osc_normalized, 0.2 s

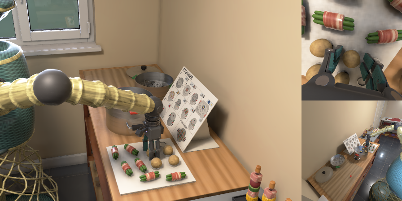R 762 -305 37, 0 1 -100, -26 96 1, 62. Base. Camera 598 -1535 927, 11 88 -45, 99 -11 3

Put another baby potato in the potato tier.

[0.000, 0.000, 0.000, 0.000, 0.000, 0.000, 0.19, 0.000, 0.000, 0.000]
